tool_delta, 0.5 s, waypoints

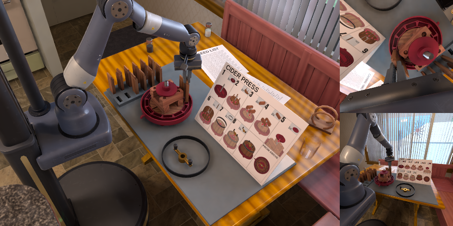R 70 921 1052, 0 100 0, -100 0 -7, 7. Base. Camera 1862, 0 73 68, 100 0 0

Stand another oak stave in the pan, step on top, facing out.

R501501507500500500493 B500500500
